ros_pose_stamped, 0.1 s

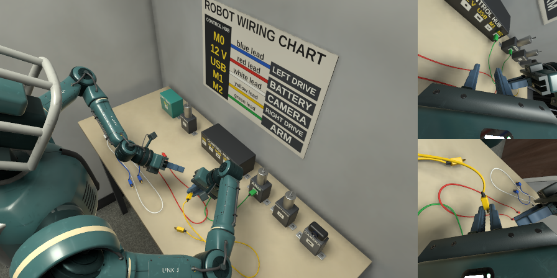R 440 -22 98, -38 52 -76, -43 63 64, 11. L 450 83 122, 71 -40 -58, 0 -82 57, 34. Base. Camera 123 -541 954, 43 57 -70, 80 -61 0
right_pose: {position: {x: 0.4397, y: -0.0218, z: 0.0984}, orientation: {x: 0.280, y: -0.897, z: -0.325, w: 0.110}}
right_gripper: {position: 0.0108}
left_pose: {position: {x: 0.4501, y: 0.0828, z: 0.1224}, orientation: {x: 0.881, y: 0.116, z: 0.364, w: 0.277}}
left_gripper: {position: 0.0338}
base: {forward: 0.0000, left: 0.0000, turn_left: 0.000}

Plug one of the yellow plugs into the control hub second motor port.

right_pose: {position: {x: 0.4660, y: -0.0127, z: 0.1021}, orientation: {x: 0.146, y: -0.904, z: -0.396, w: 0.069}}
right_gripper: {position: 0.0000}
left_pose: {position: {x: 0.4501, y: 0.0676, z: 0.1224}, orientation: {x: 0.881, y: 0.116, z: 0.365, w: 0.277}}
